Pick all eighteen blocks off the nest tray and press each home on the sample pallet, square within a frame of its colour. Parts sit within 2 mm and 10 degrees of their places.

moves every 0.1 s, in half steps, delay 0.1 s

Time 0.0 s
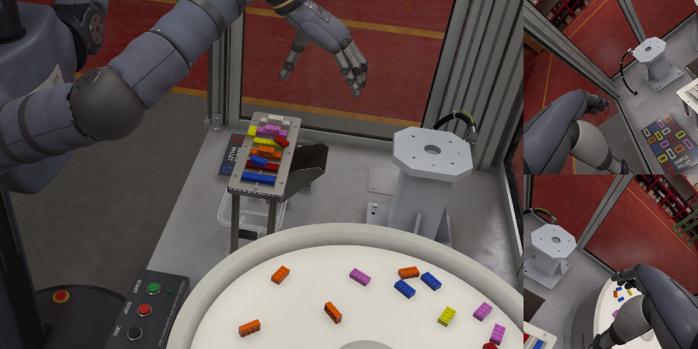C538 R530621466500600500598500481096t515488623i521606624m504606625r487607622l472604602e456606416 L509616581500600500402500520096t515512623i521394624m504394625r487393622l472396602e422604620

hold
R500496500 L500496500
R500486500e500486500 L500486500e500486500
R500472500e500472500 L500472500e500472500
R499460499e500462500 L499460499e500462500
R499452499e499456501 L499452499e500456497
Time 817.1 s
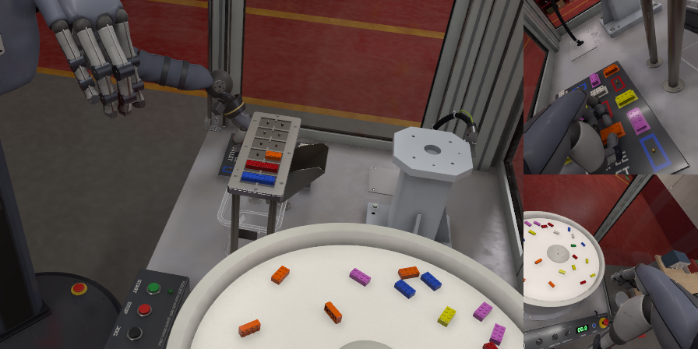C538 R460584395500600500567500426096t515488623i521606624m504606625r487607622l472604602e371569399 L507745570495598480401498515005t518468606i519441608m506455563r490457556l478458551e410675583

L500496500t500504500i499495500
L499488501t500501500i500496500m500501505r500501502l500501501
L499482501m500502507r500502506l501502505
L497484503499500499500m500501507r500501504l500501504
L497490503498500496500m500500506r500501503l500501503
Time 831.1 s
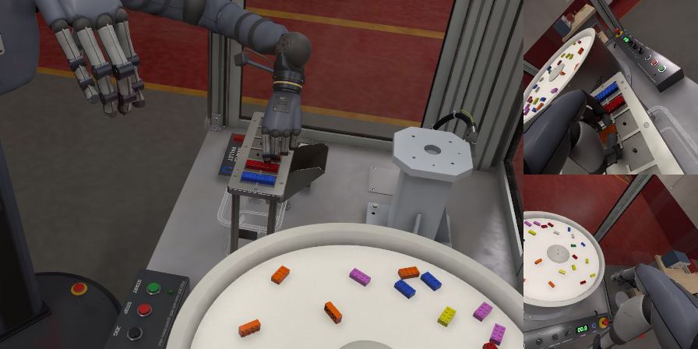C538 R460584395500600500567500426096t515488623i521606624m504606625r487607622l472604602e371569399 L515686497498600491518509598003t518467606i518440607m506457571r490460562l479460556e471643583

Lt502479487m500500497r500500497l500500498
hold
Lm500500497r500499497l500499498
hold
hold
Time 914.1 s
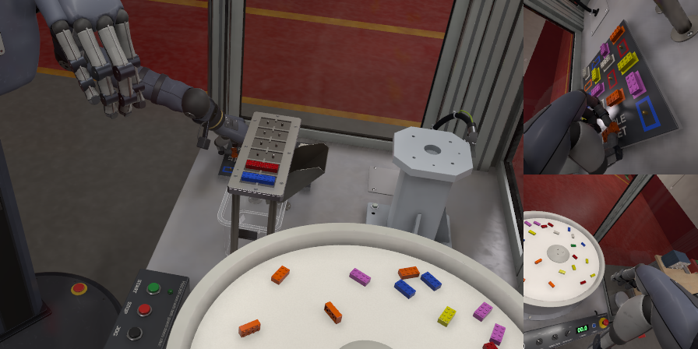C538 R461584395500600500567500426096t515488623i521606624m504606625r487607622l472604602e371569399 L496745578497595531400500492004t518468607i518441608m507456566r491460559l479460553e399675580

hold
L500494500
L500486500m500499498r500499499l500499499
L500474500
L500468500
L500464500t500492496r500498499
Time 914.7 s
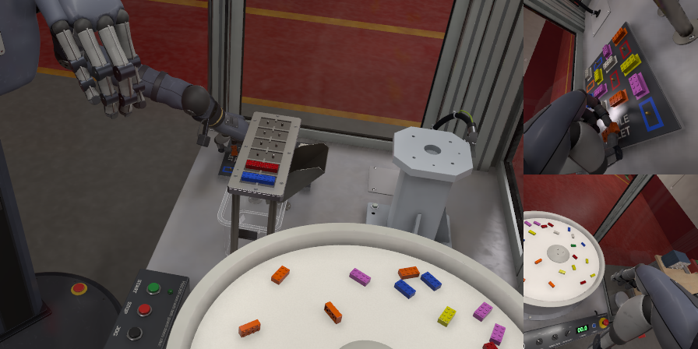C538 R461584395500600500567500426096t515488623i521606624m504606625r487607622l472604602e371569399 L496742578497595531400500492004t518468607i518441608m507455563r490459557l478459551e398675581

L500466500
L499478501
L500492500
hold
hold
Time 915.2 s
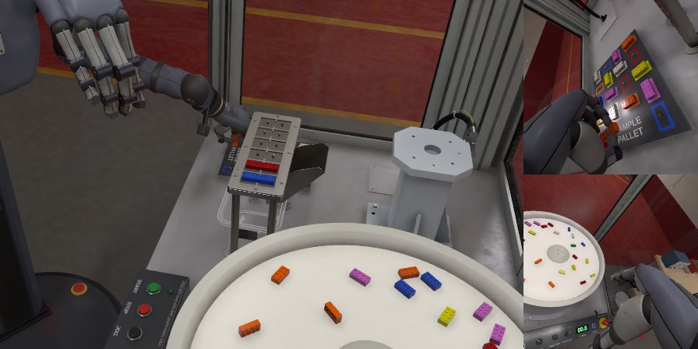C538 R461584395500600500567500426096t515488623i521606624m504606625r487607622l472604602e371569399 L496736578497595531400500492004t518468607i518441608m507455562r490457556l478459551e397673583

L517492505501506501500
L539484511501512501500
L562476518501514501500
L578474524500514503500
L588472525499514501500
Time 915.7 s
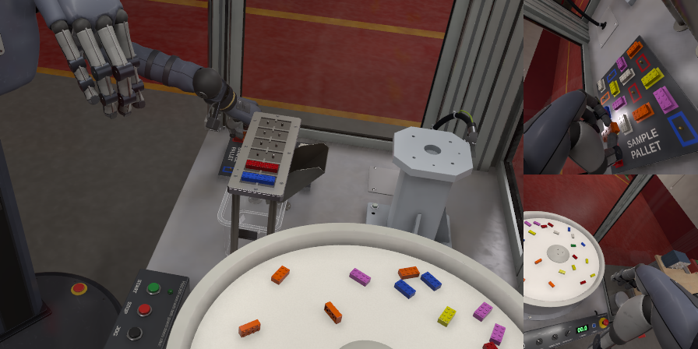C538 R460584395500600500567500426096t515488623i521606624m504606625r487607622l472604602e371569399 L506732581499595532400499500004t518468607i518441608m507455562r490457556l478459551e405671588

L588474528500514500500
L587480529500514500500
L584488530500512500500e580468518
L568508523500512500500
L548526516501510499500
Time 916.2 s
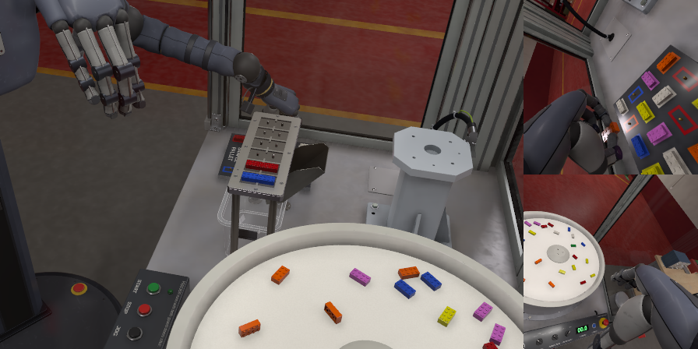C538 R461584395500600500567500426096t515488623i521606624m504606625r487607622l472604602e371569399 L529727588501595532401497512004t518468607i518441608m507455562r490457556l478459551e427663595

L525536509501506499500
L507534501
L499522499
hold
hold
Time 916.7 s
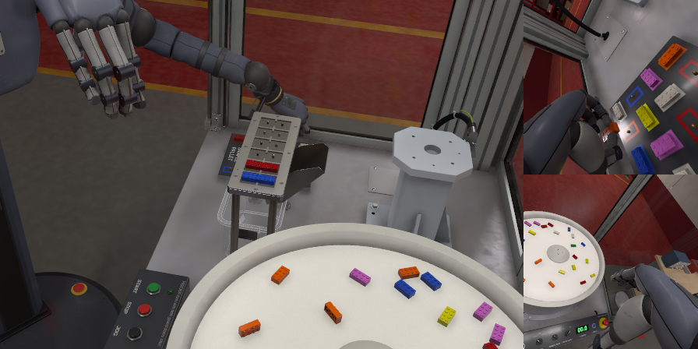C538 R461584395500600500567500426096t515488623i521606624m504606625r487607622l472604602e371569399 L534735589503594533401498516004t518468607i518441608m507455562r490457556l478459551e434663592

hold
L500516500498504496500
L499534499497508492500
L499538499
L499530499
L500522500499500499500
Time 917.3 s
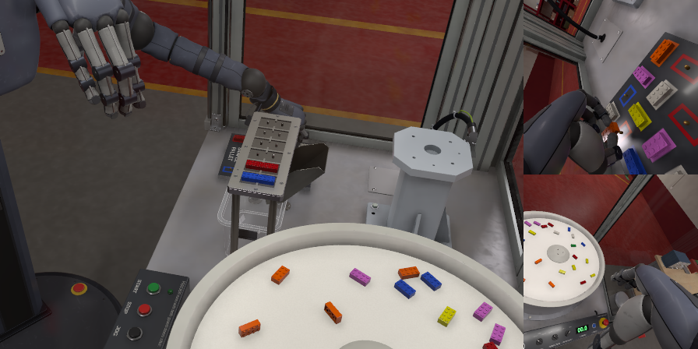C538 R461584395500600500567500426096t515488623i521606624m504606625r487607622l472604602e371569399 L534740589507595531402501519004t518468607i518441608m507455562r490457556l478459551e433665591

L499516499
L500510500
L499508501
L499508501
L499512501
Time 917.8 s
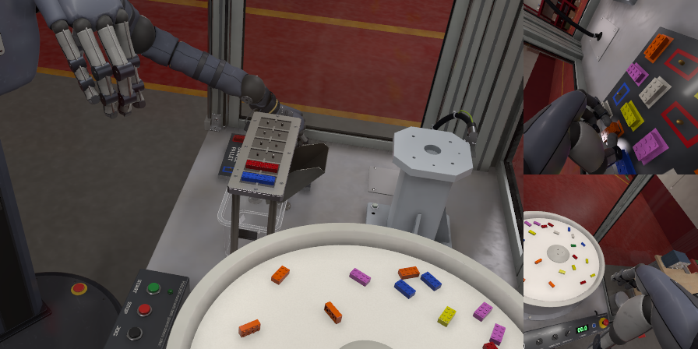C538 R460584395500600500567500426096t515488623i521606624m504606625r487607622l472604602e371569399 L534744589508595531402502520004t518467607i518441608m507455562r490457556l478459551e434667589

L499514501
L499516501
hold
hold
L500514503t501494497i502508495
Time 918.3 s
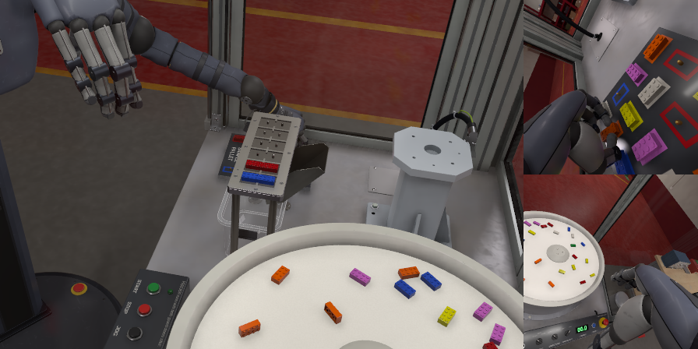C538 R460584395500600500567500426096t515488623i521606624m504606625r487607622l472604602e371569399 L534744589509595531402503520004t517467607i518441608m507455562r490457556l478459551e434667589

L500512503t501497499i501503498
L499510501t500501500i500499500
L499508501t500502500i500498500
L500506503t500504500i499497500
L499504504t500505501i499495500
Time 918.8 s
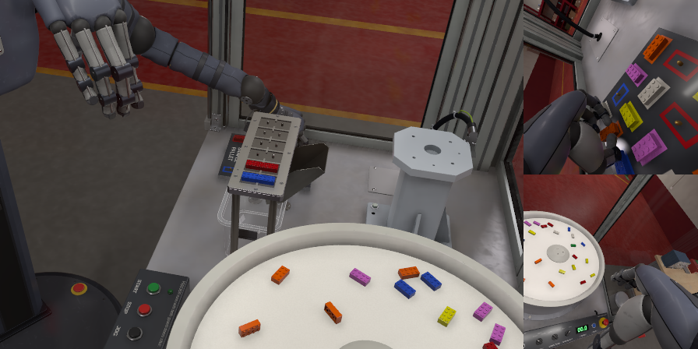C538 R460584395500600500567500426096t515488623i521606624m504606625r487607622l472604602e371569399 L534744589508595530402502520005t516468606i518440608m507455562r490457556l478459551e434667589

L497496503
L497490506t500504501i499496501
L499484510501500501500t501503500i500499500
L501482514500500503500t501499500i500499500m500501505r500502503l501502502
L501488511500500503500t501498500m500502507r500502506l500502505
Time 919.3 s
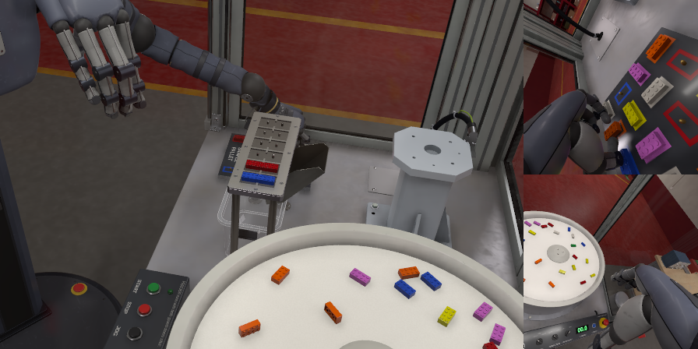C538 R461584395500600500567500426096t515488623i521606624m504606625r487607622l472604602e371569399 L534742590508595531402501519013t516473607i517435608m507455562r490457556l478459551e434666590

Lm500501508r500502506l500502505
Lm499500506r500500502l500500502
Lm499500504r500500502l501500502
Lt500496500i500505500m500500503r500500504l501500504
Lt500495500
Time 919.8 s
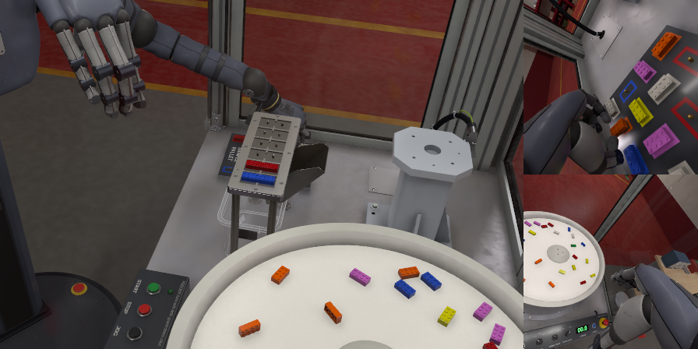C538 R461584395500600500567500426096t515488623i521606624m504606625r487607622l472604602e371569399 L534741591506595531402500519011t517471607i517434608m506457572r490459562l478461556e434664592

Li501506500l500500502
Li501506499
hold
Lt500498500i500503500
Lt500498499
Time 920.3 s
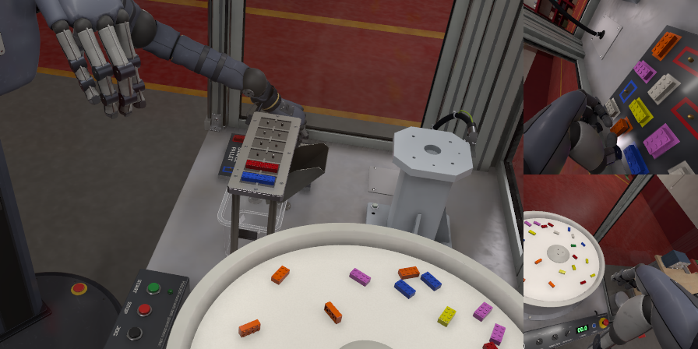C538 R461584395500600500567500426096t515488623i521606624m504606625r487607622l472604602e371569399 L534741591506595531402500519001t517466607i519443608m507457574r490460566l479461560e434664592

Lt500497499
Lt500501500
Lt501497498i501505497m500500499r500500499l500500499
Lt500498500i500500499m499500500r500500501l501500500
Lt501496498i501504498m500500499r500500499l500500499
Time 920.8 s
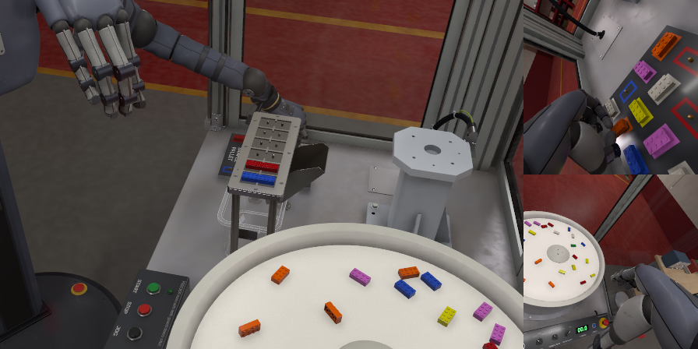C538 R461584395500600500567500426096t515488623i521606624m504606625r487607622l472604602e371569399 L534741591506595531402500519000t518463605i519446607m507457574r490460565l479461559e434664592

L501502499t500500501i500498501m500500501r500500501l500500501
L501504499
L500506500
L499506501
L500508500
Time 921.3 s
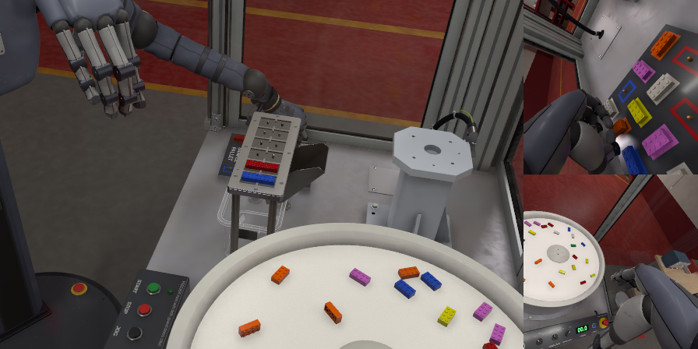C538 R461584395500600500567500426096t515488623i521606624m504606625r487607622l472604602e371569399 L534742591506595531402500519000t518462606i519444607m506457574r490460566l479461560e435664591

L499510499
L499512499t500500501i499500501
L500514500
L500514500t500499500i500502499m500500499r500500499l500500499
L499516501t501495498i501505497m500500497r500500497l501500497
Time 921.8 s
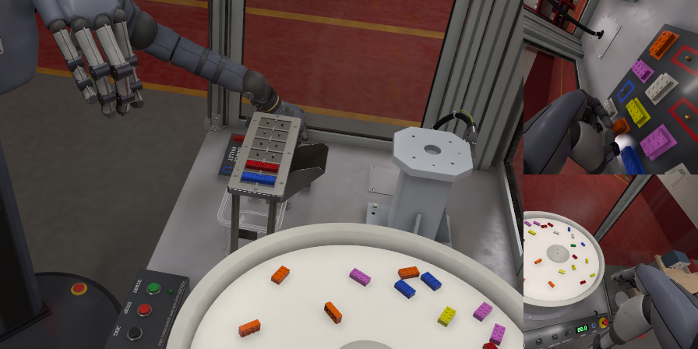C538 R460584395500600500567500426096t515488623i521606624m504606625r487607622l472604602e371569399 L534743591507595531402501520000t517462605i519444607m506457574r490460566l479461560e435665591

L499518501t502492496i502508495
Lt502490496i502509495m500500497r500500497l501499497
Lm500500497r500500497l501500497
Lt501494498m500500497l500500498
Lt501495499i500506498m500500497r500500497l500500498
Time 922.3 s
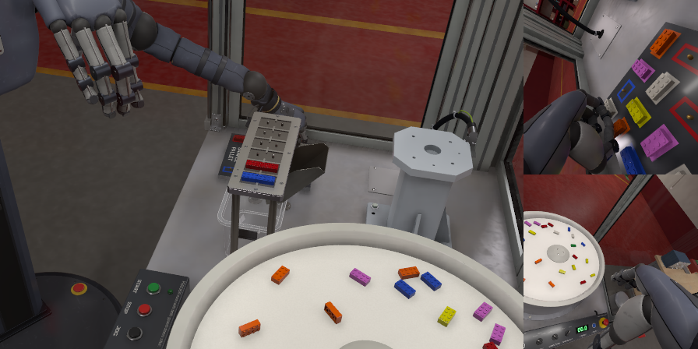C538 R460584395500600500567500426096t515488623i521606624m504606625r487607622l472604602e371569399 L534743591507595531402501520000t518458603i521447605m506457570r490460562l479461556e435665590

L496514499t501496499i500505498
L496508499t501499500i500502499m499500500r499500500
L496502499t500506503i499495502m500500504r500500502l500500503
L497496500t500510505i498491503m500500506r500500506
L499488499t500511505i498490503m500500505
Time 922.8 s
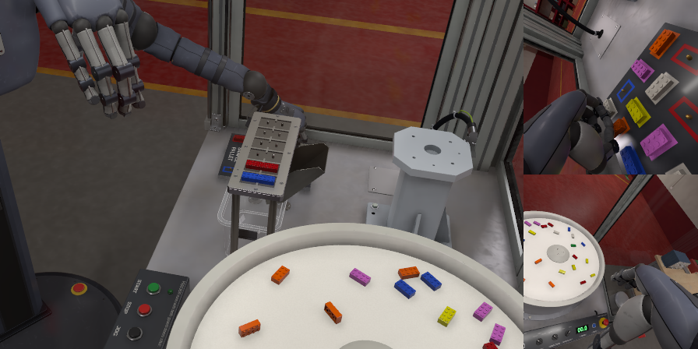C538 R461584395500600500567500426096t515488623i521606624m504606625r487607622l472604602e371569399 L534743591506595531402500520000t518460604i520446606m506457570r490460561l479461556e435665591

L499486499t500509503i498492502l500500502
L500488500t500503499i499497500l500500502
Lt500500499i499500500
hold
Li500501500
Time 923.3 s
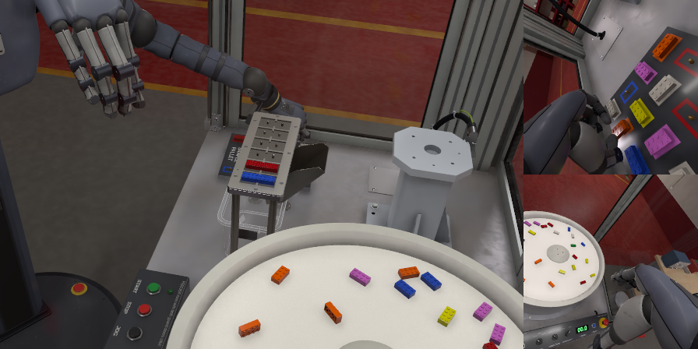C538 R460584395500600500567500426096t515488623i521606624m504606625r487607622l472604602e371569399 L534740591506595531402500519007t517469607i518437608m506457574r490460566l478461559e434664592

hold
Lt500496500i501505500
L497502500t500495500i501506500
L494504500i501506500
L494506500
L497508500
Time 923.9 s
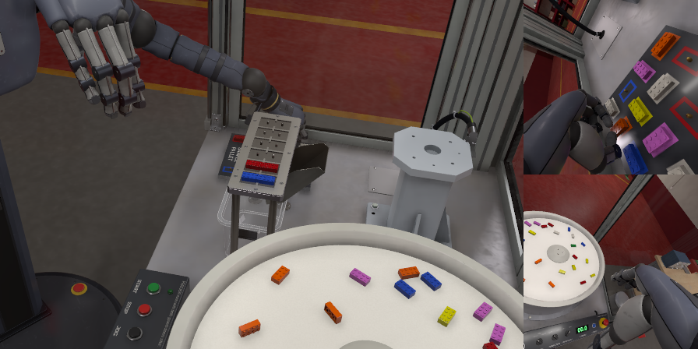C538 R461584395500600500567500426096t515488623i521606624m504606625r487607622l472604602e371569399 L533741591506595531402500519000t518465607i519443608m506457574r490460566l478461559e434664592

L500510500t500499500
L500510500t500501499i500502499
L499510501t501495496i501507496m500500499r500500499l500500499
L497512500t501489493i502511493m500500497r500500497l501500497
L497514500t501488493i502511493m500500497
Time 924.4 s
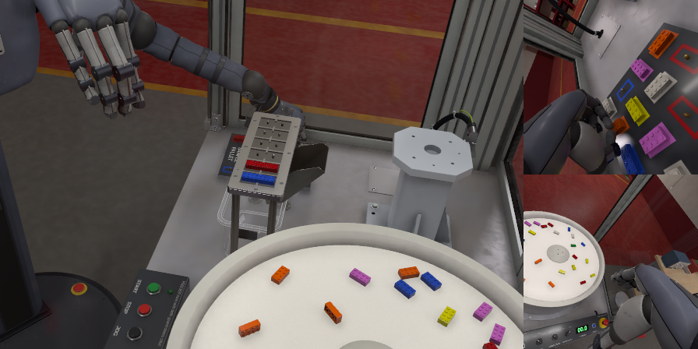C538 R460584395500600500567500426096t515488623i521606624m504606625r487607622l472604602e371569399 L533743591507595531402501520000t518461604i520448605m506457573r490460565l478461558e434665591

L497514500t500502503i499495504m500499502r500500502l500500502
L494514500i499494505r500500502l500500502
L494516500i498493505r500500502
Li498493505m500500501l500500501
Lt500503503i497493505
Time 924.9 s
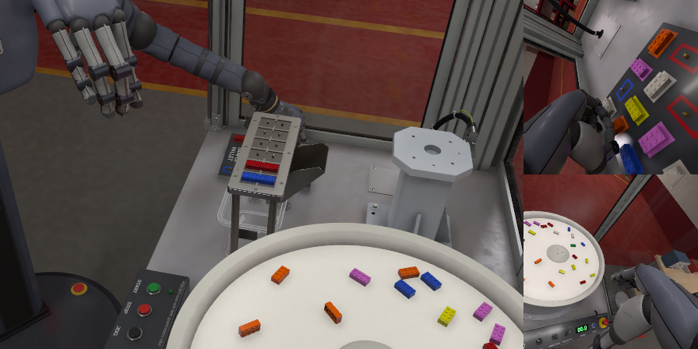C538 R460584395500600500567500426096t515488623i521606624m504606625r487607622l472604602e371569399 L533743591507595531402501520000t517460604i520447605m506456574r490460565l479461559e434665591

Li497492505
Lt500504503i497492505
Lt501509503i497487505
L497512500t501513504i496484505
L497506500t501513503i496485504
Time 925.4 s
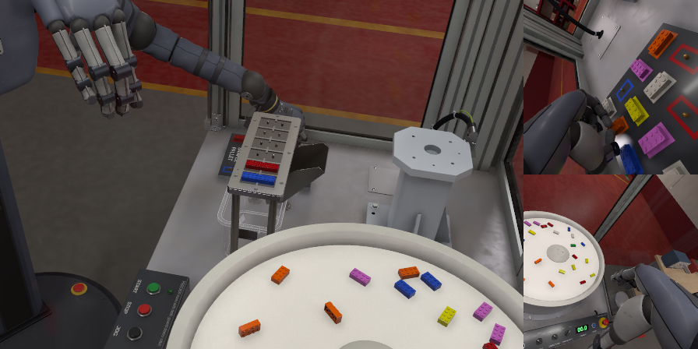C538 R460584395500600500567500426096t515488623i521606624m504606625r487607622l472604602e371569399 L533743591507595531402501520000t517464606i518442607m506456574r490460566l479461559e434665591

L499498501t500504500i497487504
L500490503t499498499i499499500
L501486501t499496499i501507498
L500488500t500497499i502508497
Li501506498
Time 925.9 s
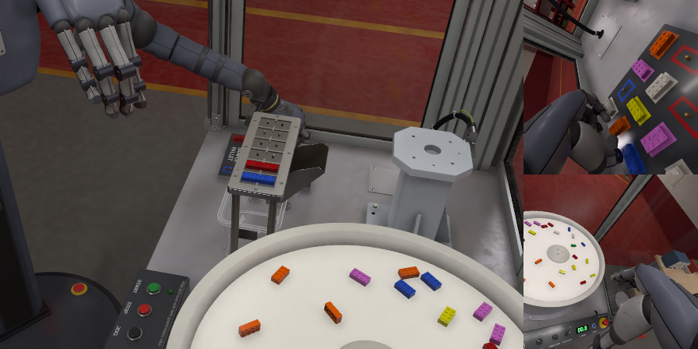C538 R461584395500600500567500426096t515488623i521606624m504606625r487607622l472604602e371569399 L533742591506595531402500519010t517470607i517434609m506456574r490460566l479461559e434664592

L500498500
hold
hold
L497498500i501504500
L496498499t500499500i501505500
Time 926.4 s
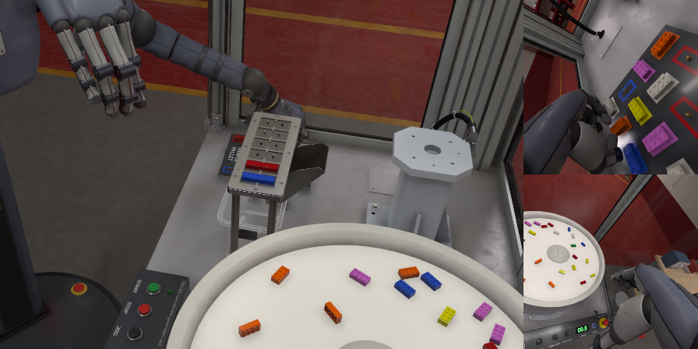C538 R461584395500600500567500426096t515488623i521606624m504606625r487607622l472604602e371569399 L533741591506595531402500519006t518468606i518438608m506456574r490460566l479461559e434664592

L497504500t500498500i501505500
L499508501t500496500i500503500
L500510500t500496500i500502500
L499510499
L499510499t500497500
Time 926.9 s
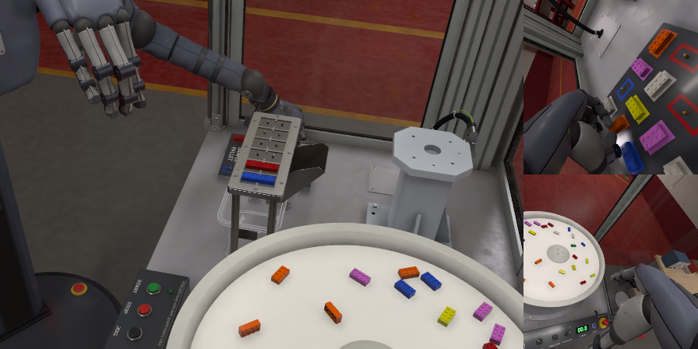C538 R461584395500600500567500426096t515488623i521606624m504606625r487607622l472604602e371569399 L533742591506595531402500519000t518464606i519444608m506456574r490460566l479461559e433664592

L497510500t500497498i500505498m500500499r500500499l500500499
L499512501t501491494i502511494m500500497r500500497l500500497
L499514501t502485489i503515490m500500497l501500497
L496514502t499502502i499496502m500500502r500500502l500500501
L493514499t500503503i499494504m500500502r500500502l500500502
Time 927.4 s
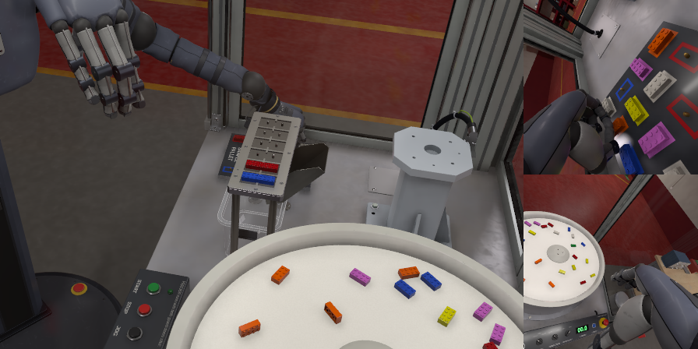C538 R461584395500600500567500426096t515488623i521606624m504606625r487607622l472604602e371569399 L533743591507595531402501520000t518459603i520448604m506457571r491460563l479461557e434665591

L493516499i498494505m500500502
L497516500i498494505r500500501l500500501
L497518500
L497520500t500502502i498494505
Li498493505
Li498493506
Lt500503502i498492506
Lt500503503i498492507
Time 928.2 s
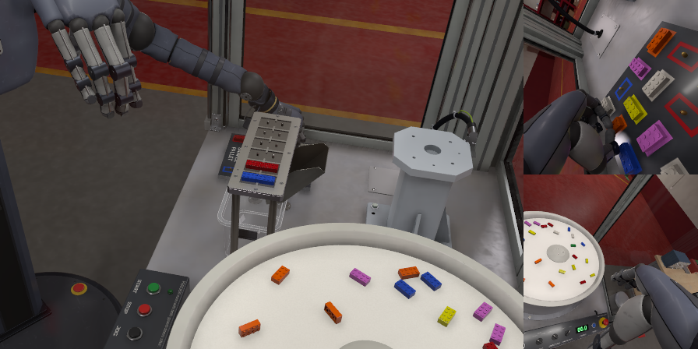C538 R460584395500600500567500426096t515488623i521606624m504606625r487607622l472604602e371569399 L533743591508595531402502520000t517461606i519446606m506457574r491460566l478461559e434665590

Li498491507
hold
Lt500507503i497487507
L499516501i497486507
L499510501t500504501i497485507
L500502500t500499499i497485507
L500498503t500498498
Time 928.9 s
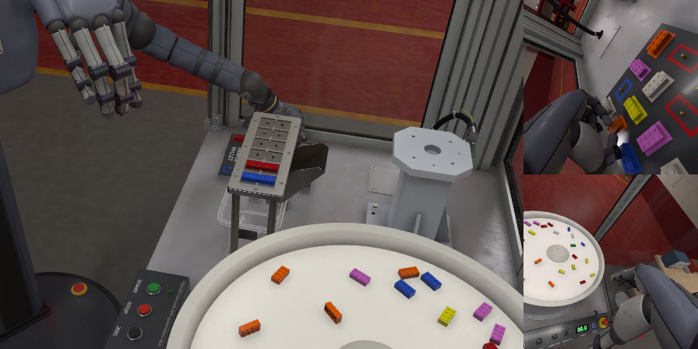C538 R460584395500600500567500426096t515488623i521606624m504606625r487607622l472604602e371569399 L533743591507595531402501520003t517467608i518440609m506457574r491460566l478461559e434665591

L499496504
L500492503t500499499i501506497
Li502510495
Li502509495
hold
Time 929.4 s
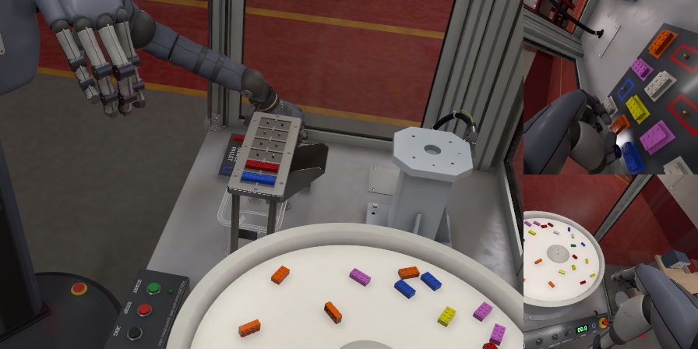C538 R460584395500600500567500426096t515488623i521606624m504606625r487607622l472604602e371569399 L533742592506595531402500519002t517465606i518438610m506457574r491460566l478461559e433664592

hold
L504498498i500504500
L508494497t500498500
L507498498
L503504500t501496497i501505497m500500499r500500499l501500499
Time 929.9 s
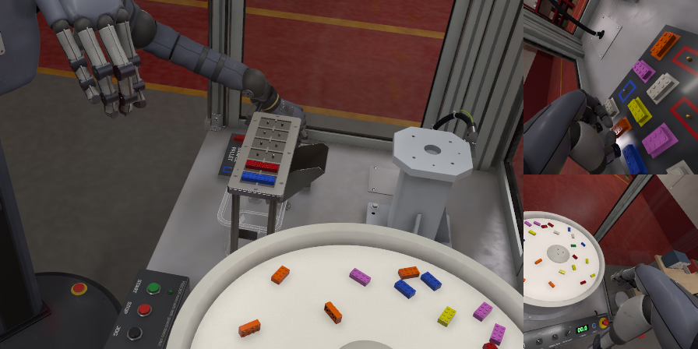C538 R461584395500600500567500426096t515488623i521606624m504606625r487607622l472604602e371569399 L534741591506595531402500519000t517464606i518444608m506457574r491460566l478461559e434664592

L500508500t500499500i500500499m500500501r499500500l501500500
L500510500t501498498i501504498m500499500r500500499
L500510500t501492496i502508496m500500497r500500497l500500498
L500508500t500501501i500498501m500500501r500499500l500500501
L499508499r500500501l500500501
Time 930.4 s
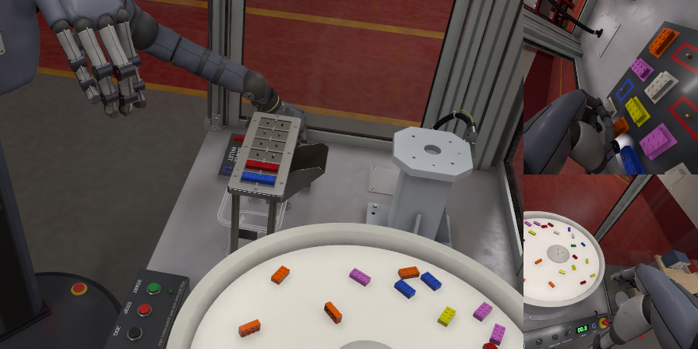C538 R461584395500600500567500426096t515488623i521606624m504606625r487607622l472604602e371569399 L534743592506595531402500519000t518459604i521448606m506456572r490460564l479461558e435665591

L497512497i497495503m500500502
Li498496503
L497514500t500502502i498496503
L497516500
L497518500t500502503i498495504
L497520500t500503503
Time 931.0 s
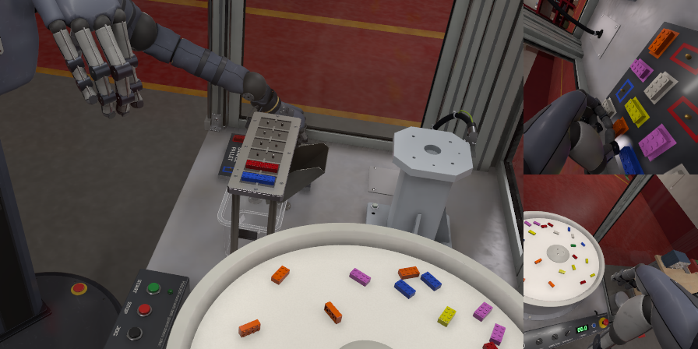C538 R460584395500600500567500426096t515488623i521606624m504606625r487607622l472604602e371569399 L534744591507595531402501520000t517461605i519446606m506457574r490460566l479461560e435665590

L497522500i498494504
Li498494504
Lt501504504
Lt500504504i497493505
hold
Lt500505504
Li497492505
Lt501510504i497487505
L499516501t501517505i496481504
